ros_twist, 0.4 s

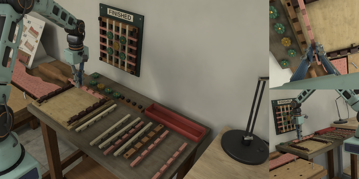R 517 195 72, 1 0 -100, -100 1 -1, 11. Base. Camera -151 -636 725, 67 50 -55, 62 -78 5

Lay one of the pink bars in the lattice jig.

twist: {linear: {x: -0.010, y: 0.016, z: -0.026}, angular: {x: 0.00, y: 0.00, z: 0.00}}
gripper: {position: 0.006}
cmd_vel: {linear: {x: 0.000, y: 0.000}, angular: {z: 0.000}}
